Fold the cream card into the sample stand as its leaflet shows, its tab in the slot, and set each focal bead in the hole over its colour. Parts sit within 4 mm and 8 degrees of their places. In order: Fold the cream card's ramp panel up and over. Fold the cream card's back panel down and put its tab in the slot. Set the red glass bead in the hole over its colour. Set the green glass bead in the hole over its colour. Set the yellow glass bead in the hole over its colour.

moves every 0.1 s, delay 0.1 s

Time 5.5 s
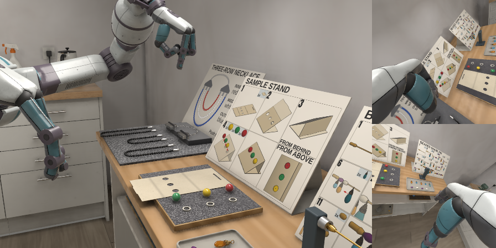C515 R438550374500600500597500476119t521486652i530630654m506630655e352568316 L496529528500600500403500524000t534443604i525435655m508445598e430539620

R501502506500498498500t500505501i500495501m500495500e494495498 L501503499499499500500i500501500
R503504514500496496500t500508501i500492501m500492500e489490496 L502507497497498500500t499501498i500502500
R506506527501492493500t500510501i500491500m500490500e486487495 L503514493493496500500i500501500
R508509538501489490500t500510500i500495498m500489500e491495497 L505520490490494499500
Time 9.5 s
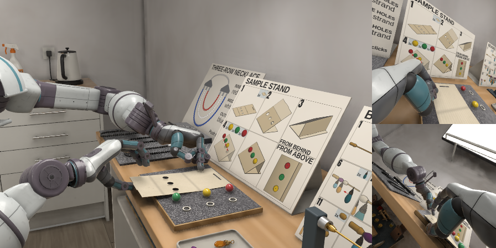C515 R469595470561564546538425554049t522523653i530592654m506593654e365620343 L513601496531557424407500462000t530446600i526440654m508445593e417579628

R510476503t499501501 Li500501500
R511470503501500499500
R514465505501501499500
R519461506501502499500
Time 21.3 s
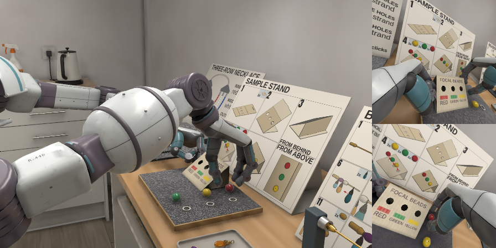C515 R529595459499600500596501529027t522533654i530580655m506581655e426569374 L513601496531557424407500462000t530445600i526440654m508445593e417578628

R500507500t500506500i500494500m500494500
R500506500t500506500i500493500m500494500
R500504500t500506499i500493499m500494499
R500503500t499506499i500493499m500494499
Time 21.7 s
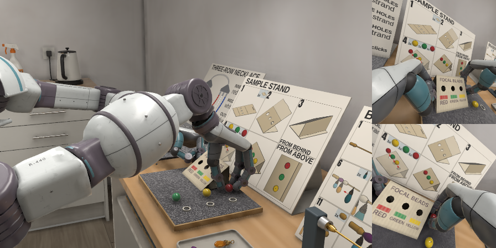C515 R529598459499600500596501529013t522539654i530573655m506573655e426571374 L513601496531557424407500462000t530446600i526441654m508445593e417578628

Rt500504499i500497499m500499499
Rt500505499
hold
hold
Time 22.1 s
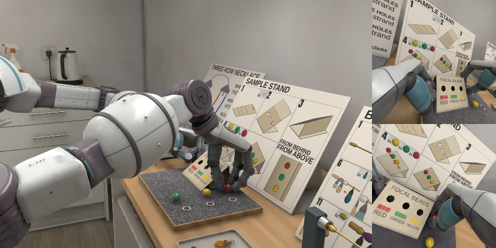C515 R529598460499600500596501529010t522540654i530570655m506572655e426571374 L513601496531557424407500462000t530446600i526441654m508445593e417578628

hold
R501502500
hold
hold
hold
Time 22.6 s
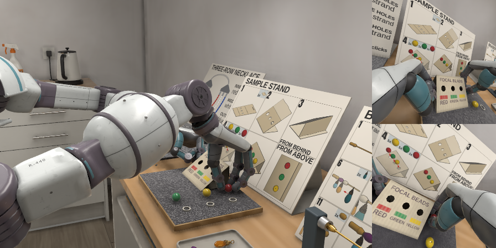C515 R529598460499600500596501529010t522540654i530570655m506572654e426571374 L513601496531557424407500462000t530446600i526441654m508445593e417578628

R501497499
R501491498
R501479497500500499500
R499468499500499498500 Li499500500
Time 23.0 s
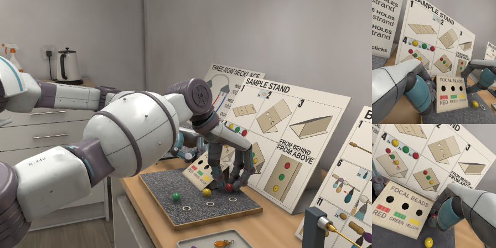C515 R529596459499600500596501529010t522541654i530570655m506572655e426570374 L513601496531557424407500462000t530446600i526441653m508445593e417578628

R496459503501498496500
R492458507501497494500e500487497
R486468513502496491500
R482481518503494489500
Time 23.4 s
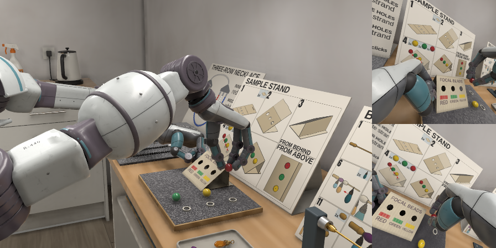C515 R528582460504600501595496531010t522541654i530570655m506572655e426564373 L513601496531557424407500462000t530446600i526440654m508445593e417578628

R478495522504493487500
R477502523504493485500
R475506525504492484500
R475506525505492484500
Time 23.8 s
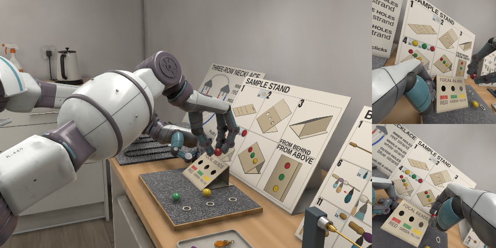C515 R521577469522597506589477539010t522541654i530570655m506572655e422569367 L513601496531557424407500462000t530446600i526440654m508445593e417578628

R475507525505492484500
R476509524505492485500
R479514523504492485500
R483519521504493487500
